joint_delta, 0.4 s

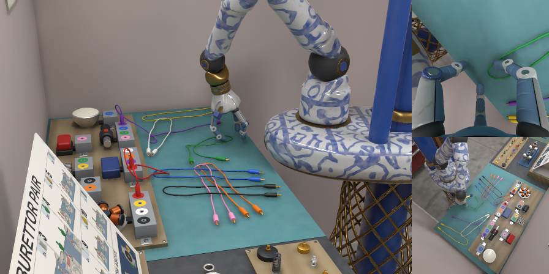R joints -37 39 -50 133 33 42 6, 317 -58 848, -28 -8 -96, 69 -71 -15, 56, tips 0 -36 147, 31 18 147, -31 18 147. Torso joints 537. Base. Camera 351 1390 1476, 4 -91 -41, -100 -4 1

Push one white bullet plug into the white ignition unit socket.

R531453467443517597539475t500513500i489493500m512493500 B500500500
